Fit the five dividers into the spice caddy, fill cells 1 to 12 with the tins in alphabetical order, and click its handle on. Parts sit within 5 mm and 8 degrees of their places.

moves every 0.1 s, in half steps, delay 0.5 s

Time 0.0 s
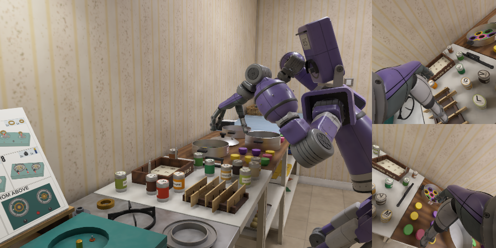C510 R600538591500600500416500555096t515488623i521606624m504606625r487607622e646492648 L541550509500600500584500445096t515512623i521394624m504394625r487393622e595556458

hold
R500494500e492506501 L500494500
R502478498e482508503 L500478500e496488506
R502462498e478500502 L500460500e493474508
R500452500502500502500e484488501 L500452500500500502500e496462506
R500452500e488482499 L502452500e498460504
R500460500500500500500e492482499 L502460500e500462504
R498476502498500498500e492490501 L498476500500500498500e502474504
R498494502e492504501 Le500492504
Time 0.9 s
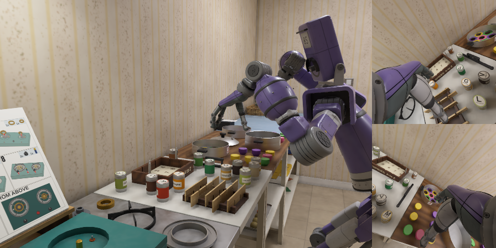C510 R600533590500600500416500555096t515488623i521606624m504606625r487607622e644492649 L541545509500600500584500445096t515512623i521394624m504394625r487393622e593552459

R498504500 L498502500
L500502500
hold
hold
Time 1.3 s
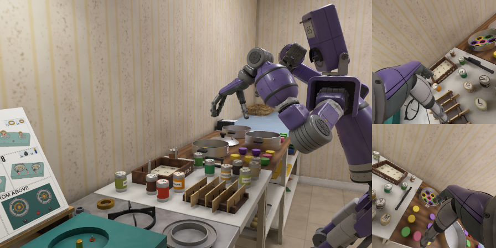C510 R600524591499600500416499555096t515488623i521606624m504606625r487607622e641489649 L541536509499600500584501445096t515512623i521394624m504394625r487393622e593544460

hold
R500500498498500498500
R504504494494502498500
R507510488490502495500e504496500
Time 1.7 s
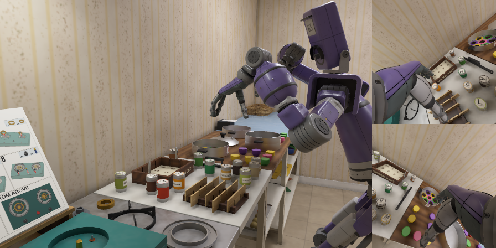C510 R600525591500600500416500555096t515488623i521606624m504606625r487607622e641490649 L541537509500600500584500445096t515512623i521394624m504394625r487393622e593545460

R511514483486504493500e508490501
R516518475481506490500e510488503
R521520467473508486500e512488503
R523520464469512484500e514488505
R529520458463518479500e514488503
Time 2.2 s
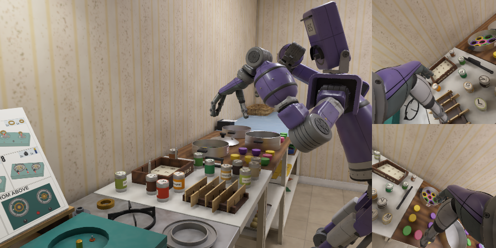C510 R600526590501600497417502555096t515488623i521606624m504606625r487607622e641490649 L541536509500600500584500445096t515512623i521394624m504394625r487393622e593545460

R536518451458524475500e517486507
R536514447454530472500e520484506
R539506441450538468500e522482506
R535496438447546464500e524482506
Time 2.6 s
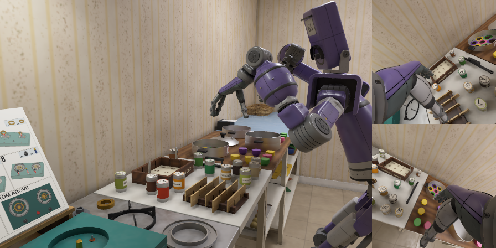C510 R604530583509598480421519558096t515488623i521606624m504606625r487607622e643487649 L541537509500600500584500445096t515512623i521394624m504394625r487393622e593545460

R529484436443554458500e526480506
R521472435441564453500e528480506
R507458438440572449500e530480506
R488446447436580443500e531482508
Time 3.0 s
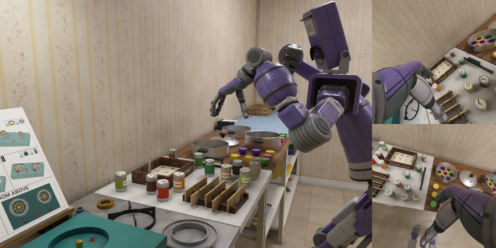C510 R612533570519583447440553560096t515488623i521606624m504606625r487607622e647484650 L541537509500600500584500445096t515512623i521394624m504394625r487393622e593545460

R465436459434590439500e533482509
R444434478433596435500e535482509
R426434498431596435500e534484507
R411432515427600432500e530486506
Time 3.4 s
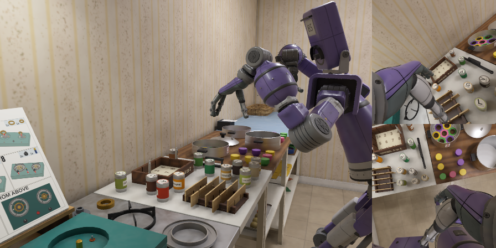C510 R618527555508547412488588545096t515488623i521606624m504606625r487607622e653479651 L541537509500600500584500445096t515512623i521394624m504394625r487393622e593545460

R408436527425594432500e520492504
R411440531421588432500e508498503
R419448530419582434500e492506499
R434460527421574436500e482510499
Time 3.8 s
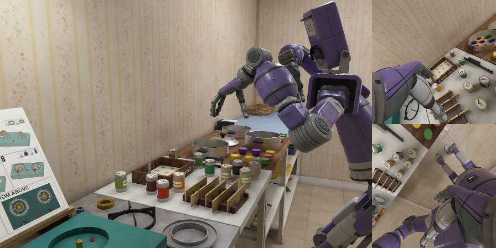C510 R606512547456507411544588485096t515488623i521606624m504606625r487607622e661475652 L541536509500600500584500445096t515512623i521394624m504394625r487393622e593544460

R446472528419568438500e478512498
R453490533420566440500
R463506539422566440500
R475520542428564440500
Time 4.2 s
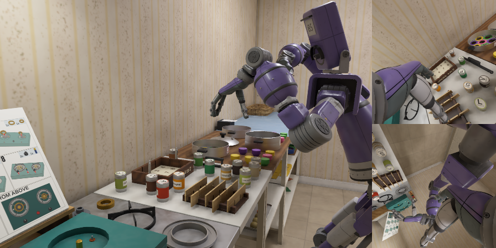C510 R585498555409506458541532415096t515488623i521606624m504606625r487607622e662474653 L541536509500600500584500445096t515512623i521394624m504394625r487393622e593544460

R487530543432564443500
R497540544438566445500e476512494
R509548543444564448500e476516496
R521550538452560452500e478514494
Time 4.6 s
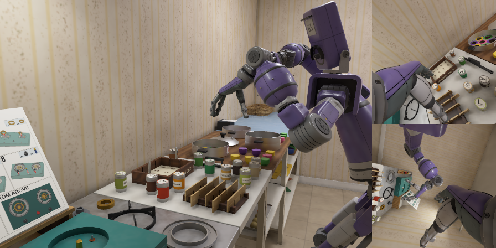C510 R573495563408538496490465407096t515488623i521606624m504606625r487607622e657476652 L541536509500600500584500445096t515512623i521394624m504394625r487393622e593544460

R529548536459560455500e480512494
R537546535467558457500e481510492
R542542531473552464500e484510495
R544536527480548468500e486508495
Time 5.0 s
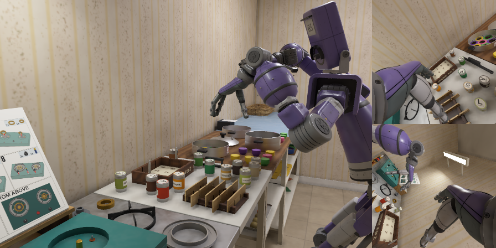C510 R572504573435575507432445451096t515488623i521606624m504606625r487607622e652479651 L541536509500600500584500445096t515512623i521394624m504394625r487393622e593545460

R546532526486546469500e484508495
R544526521490540473500e486506493
R541520521494534477500e490506495
R537514519496528480500e490506495
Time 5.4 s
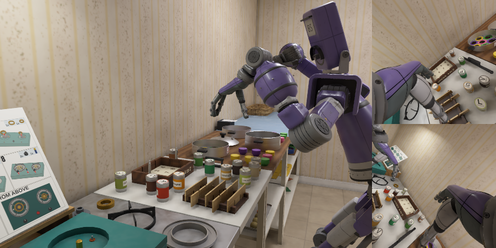C510 R580516581465594503406465502096t515488623i521606624m504606625r487607622e649482650 L541536509500600500584500445096t515512623i521394624m504394625r487393622e593544460

R533510515497524484500e490504493
R525508512499520488500e492504495
R519506510501514490500e494504498
R514502507502510494500e496502500
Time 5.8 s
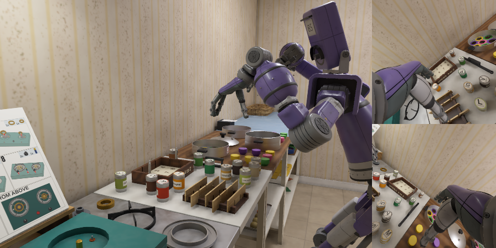C510 R591523587487599500408488536096t515488623i521606624m504606625r487607622e646484649 L541536509500600500584500445096t515512623i521394624m504394625r487393622e593545460

Re498500498
R502502500500500498500
hold
hold
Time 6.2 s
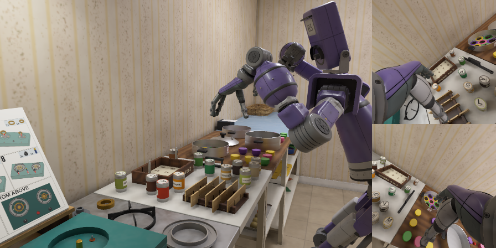C510 R598525590498600499415498552096t515488623i521606624m504606625r487607622e645485649 L541537509500600500584500445096t515512623i521394624m504394625r487393622e593545460

hold
hold
Ri501500500r500495501
Rm501500500r500472499
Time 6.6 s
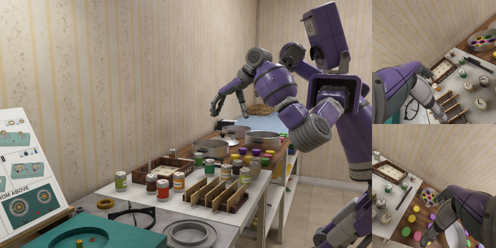C510 R600525591500600500416500554096t515488623i521606624m504606625r487607622e644485648 L541536509500600500584500445096t515512623i521394624m504394625r487393622e593545460

Ri502500500m502500500r501440477
Rr502441452
Rr505466448
Rr502492467
Rr500499491
Rr500500497
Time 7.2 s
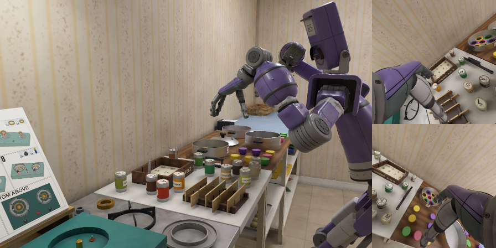C510 R600525591500600500416500554096t515488623i522606624m505606625r485574619e644485648 L541536509500600500584500445096t515512623i521394624m504394625r487393622e593545460

B500501502
Rr500501498 B502504509
B506509519
B509515531
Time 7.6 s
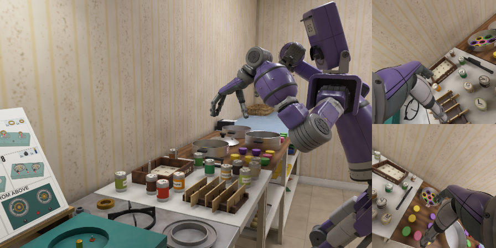C510 R600525591500600500416500554096t515488623i523606624m506606625r490540568e644485648 L541536509500600500584500445096t515512623i521394624m504394625r487393622e593545460

B511521543
B514526552
B516530560
B516532565
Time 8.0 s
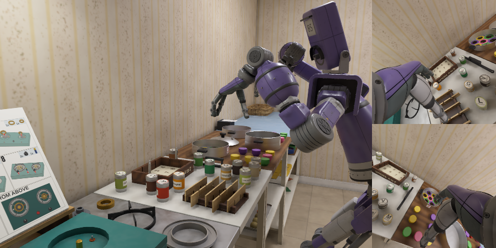C510 R597525588500600500415500552096t515488623i523606624m506606625r490540566e640485647 L541536505499600500585500448096t515512623i521394624m504394625r487393622e594545457

L500500500 B517535571
B519537575
B519537574
B518536573
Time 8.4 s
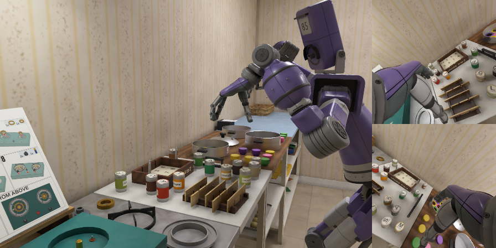C510 R582525568500600500408500538096t515488623i523606624m506606625r490540566e615485633 L539536478500600500592500461096t515512623i521394624m504394625r487393622e598545439

B517534569
B516532565
B515529559
B513526553
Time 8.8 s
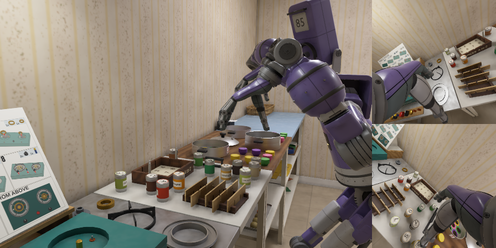C510 R565525536500600500401500517096t515488623i523606624m506606625r490540566e583485607 L543536438500600500599500483096t515512623i521394624m504394625r487393622e611545414

B511521544
B509515532
B506510521
B502504509
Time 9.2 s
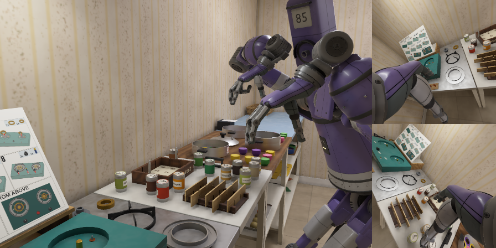C510 R557525505500600500400500497096t515488623i523606624m506606625r490540566e560485578 L555536405500600500600500503096t515512623i521394624m504394625r487393622e626545394

hold
hold
hold
hold
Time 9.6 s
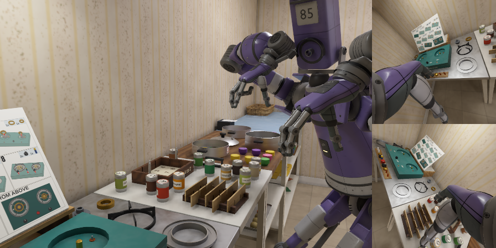C510 R555525488500600500401500486096t515488623i523606624m506606625r490540566e551485561 L564537388500600500599500514096t515512623i521394624m504394625r487393622e636545385

hold
hold
hold
R483532509500508500500t500504501i501493501m500496500e505494512
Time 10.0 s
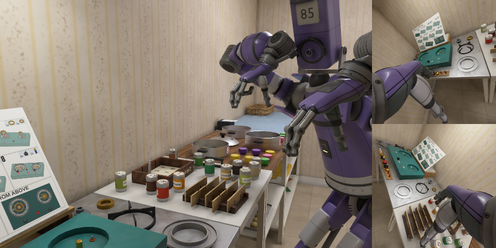C510 R555525488500600500401500486096t515488623i523606624m506606625r490540566e551485561 L565536389500600500599500514096t515512623i521394624m504394625r487393622e636545385

R467564517500518500500t500510501i501487501m500490500e499504518
R458576523500522500500t500511501i500486501m500488500e487526513
R456584525500524500500t500513500i500488500m500488500e487526509
R456586523500524500500t500512500i500489500m500488500e491518507
R456584525500526502500t500513500i500489500m500488500e490522503
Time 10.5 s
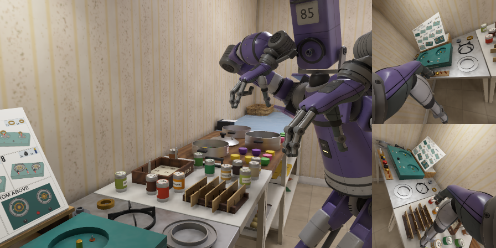C510 R555526488500600500401500486096t515488623i523605624m506606625r490540566e551484562 L565536388500600500599500514096t515512623i521394624m504394625r487393622e636545385

R456586525500526500500t500513500i500489500m500488500
R458584523500524500500t500512500i500488500m500488500
R456584523500524502500t500510500i500488500m500488500
R458584523500524502500t500509500i500489500m500488500
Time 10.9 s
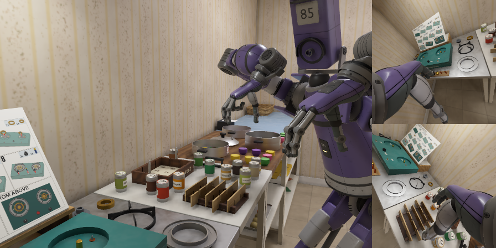C510 R546543493500600500400500503073t515502624i524588626m506592625r490540566e549489564 L565536388500600500599500514096t515512623i521394624m504394625r487393622e636544385

R458586523500524500500t500509500i500494500m501489500e484550497
R458586523500524500500t500508500i500496500m501495500e488546495
R460586521500524500500t500503500m500497500e488552495
R464582519500524502500e491550491
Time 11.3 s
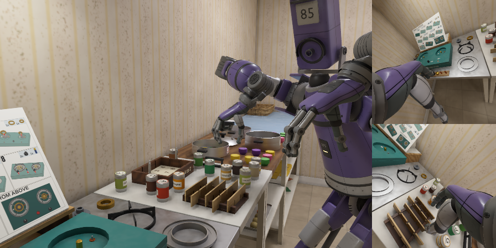C510 R536562498500600500403500522043t515517624i524574626m506577625r490540566e545499565 L565536388500600500599500514096t515512623i521394624m504394625r487393622e636545385

R473572514500518502500t500508498i499495498m499494498r500500498
R483560509500512500500t500502500i500500499m500499500r500500499
R492538505500508500500i500501500
Rr500500501
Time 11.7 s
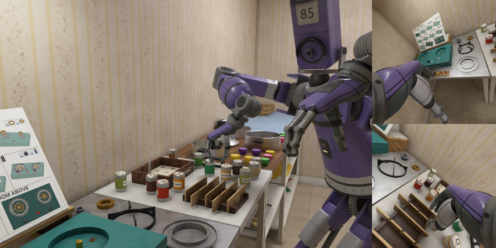C510 R527581503501600500408500540023t515527624i524565626m507566625r490540566e542510564 L565536388500600500599500514096t515512623i521394624m504394625r487393622e636545385

hold
hold
R500500500
hold
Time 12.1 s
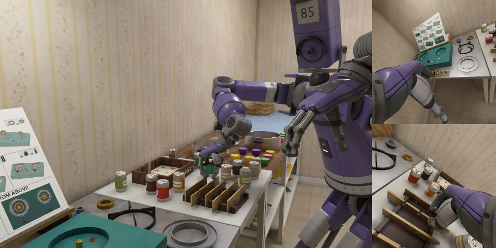C510 R522596506501600500414500551016t515531624i523563624m506562625r490540565e541519562 L565536388500600500599500514096t515512623i521394624m504394625r487393622e636544386

hold
R504512498
R506524498
R504528498
R500524498
R500514500
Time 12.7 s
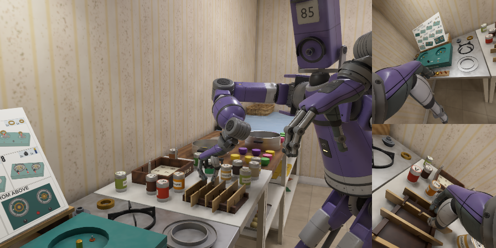C510 R521596506500600500414500552020t515529624i524564625m506564625r490540566e541519562 L565536388500600500599500514096t515512623i521394624m504394625r487393622e636544385

hold
R500500500
hold
Rt500503500i500498500m500497500
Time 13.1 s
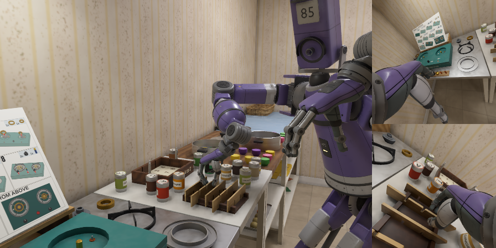C510 R522602506500600500414500552020t515529624i524564625m506564625r490540566e540522561 L565536388500600500599500514096t515512623i521394624m504394625r487393622e636544385

Rt500506500i500495500m500495500
Rm500495500
Rt500505500i500495500m500495500
Rt500505500i500495500m500495500
Rt500505500i500495500m500495500
Rt500505500i500495500m500494500
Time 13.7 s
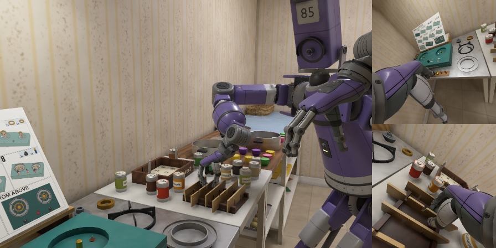C510 R522602506500600500414500552017t515531624i524563625m506562625r490540566e540523561 L565536388500600500599500514096t515512623i521394624m504394625r487393622e636544385

Rt500500499i500495500m500499500
Rt500505498i499498499m500498498
Rt501511496i499497498m500495497r500500498
Rt502518494i498495497m499493496r500500497
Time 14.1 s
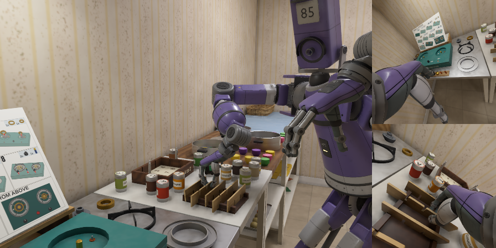C510 R522602506500600500414500552004t515537625i524557626m506556626r490540566e540523561 L565536388500600500599500514096t515512623i521394624m504394625r487393622e636544385

Ri499493497m499492496
R500496500r500500497
R494470504r500500497e500476506
R483442509500498502500e503456518
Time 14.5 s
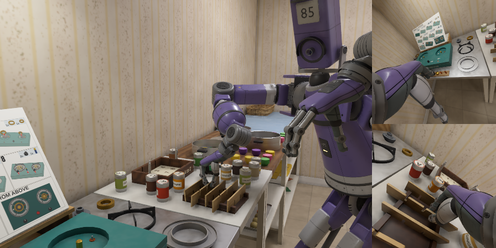C510 R522602506500600500414500552002t515537625i524554626m506554625r490540566e540523561 L565536388500600500599500514096t515512623i521394624m504394625r487393622e636544385

R460432523i498493497r500500497
R433434539500498502500
R420448550500498502500r500501497
R415454556498496502500
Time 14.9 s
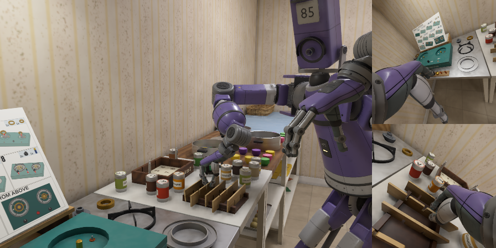C510 R522601506500600500414500552000t515539624i524555625m506554625r490540562e540521561 L565536388500600500599500514096t515512623i521394624m504394625r487393622e636545385

R419460560498496502500e516478551
R419462566500496504500r500501499e517480545
R422466570500496504500e518490550
R426472575498498504500e518494548
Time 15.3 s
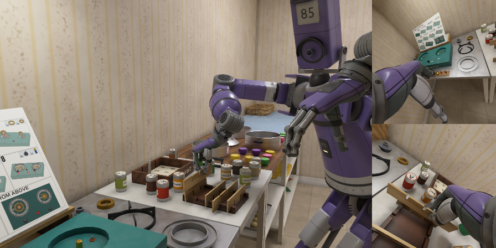C510 R511587512499600500414499550000t515539624i524555625m506554625r490540559e543512571 L565536388500600500599500514096t515512623i521394624m504394625r487393622e636545385

R434478581500498504500r500501499
R437480589500498504500
R447492594500496504500
R459506595e524508548
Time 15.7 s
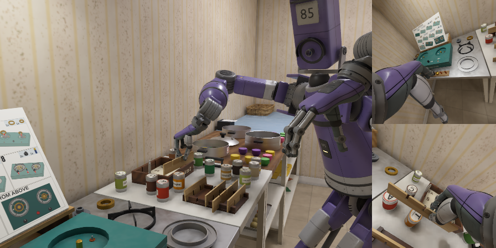C510 R493578526497600499412498548000t515539624i524555625m506554625r490542557e546509582 L565536388500600500599500514096t515512623i521394624m504394625r487393622e636544385

R471530590498498504500e523516544
R482550573498498504500
R492564550500498502500
R498560522500498502500
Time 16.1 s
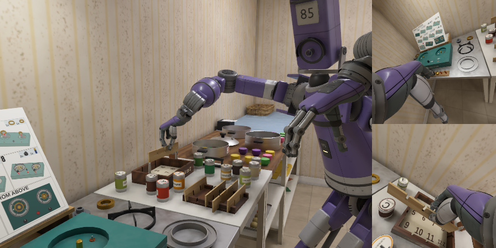C510 R479574544495600498411497546000t515539624i524555625m506554625r490543556e551510593 L565536388500600500599500514096t515512623i521394624m504394625r487393622e636545385

R500538506
R500512500
hold
hold
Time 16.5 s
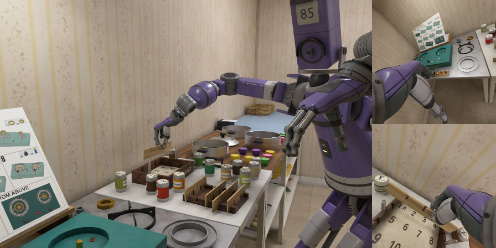C510 R473582562493600497410495544000t515539624i524555625m506554625r490543556e554515600 L565536388500600500599500514096t515512623i521394624m504394625r487393622e636545385

hold
hold
hold
R500500498500498500500
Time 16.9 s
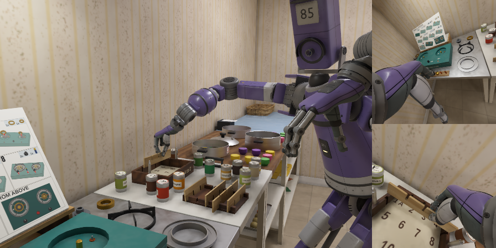C510 R473588564493600497410495543000t515539624i524555625m506554625r490543556e554518601 L565536388500600500599500514096t515512623i521394624m504394625r487393622e636545385

R502500498500496498500
R502502500
R500506500
R500510500
R500512500498500500500
R502514502
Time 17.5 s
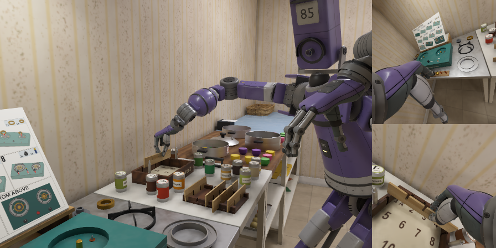C510 R473588563493600497409495542000t515539624i524555625m506554625r490543556e554518601 L565536388500600500599500514096t515512623i521394624m504394625r487393622e636545385

R502512504
R502508502
hold
R500500500
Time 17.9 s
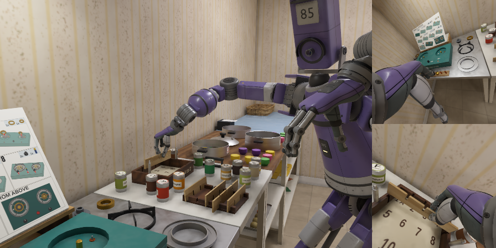C510 R473590563494600496409496542000t515539624i524555625m506554625r490543556e554519601 L565536388500600500599500514096t515512623i521394624m504394625r487393622e636545385

hold
hold
hold
hold
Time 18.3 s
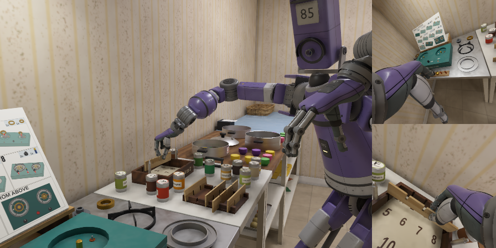C510 R473592564494600496409496542000t515539624i524555625m506554625r490543556e554520601 L565536388500600500599500514096t515512623i521394624m504394625r487393622e636545385

R500502500
R500506500502498502500
R502510500
R502514500502500500500
R500520500504500498500e491502487
R498528498504500496500
R498532496506500496500
R498532496506500496500
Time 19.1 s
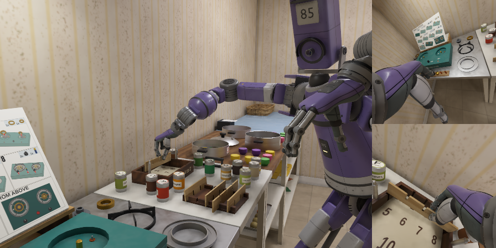C510 R473593564493600497409495541000t515539624i524555625m506554625r490543556e554520601 L565536388500600500599500514096t515512623i521394624m504394625r487393622e636545385

R498520496
hold
hold
Rt501511496i498494498m500494497
